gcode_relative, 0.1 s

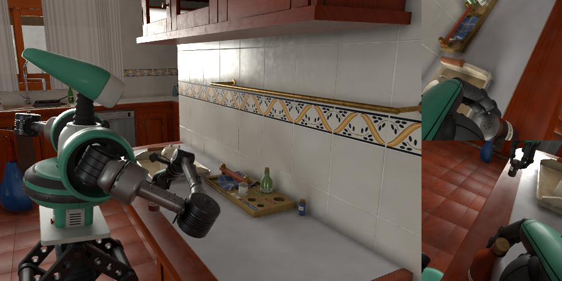R 278 86 66, -34 3 -94, 1 100 2, 37, tips 15 19 124, 24 72 125, 6 71 125, -10 42 56, -22 42 51. L 258 481 71, 3 -2 -100, -80 60 -3, 24, tips 15 -26 124, 24 -65 125, 5 -65 125, -10 -41 57, -22 -41 51. Base. Camera -87 -1137 591, 43 87 -23, 90 -45 -1

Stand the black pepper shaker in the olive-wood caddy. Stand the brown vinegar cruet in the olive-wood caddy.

T1 G91 G1 X2.0 Y-1.0 Z6.9 A0.0 B0.0 C0.0 S22.2
T2 G91 G1 X0.6 Y-0.5 Z9.7 A0.0 B0.0 C0.0 S8.8
